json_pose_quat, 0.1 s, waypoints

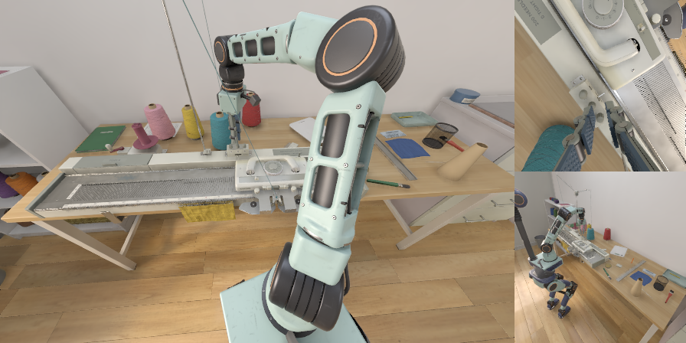R 540 -19 138, 2 3 -100, -81 58 0, 20. Base. Camera -5 106 526, 64 -25 -72, -36 -93 0
{"arm": {"position": [0.540, -0.019, 0.138], "rotation": [0.017, -0.457, 0.889, 0.010], "gripper": 0.020}, "base": [0.000, 0.000, 0.000]}

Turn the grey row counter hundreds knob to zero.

{"arm": {"position": [0.562, 0.001, 0.131], "rotation": [0.004, -0.339, 0.941, -0.005]}, "base": [-0.001, -0.001, 0.000]}
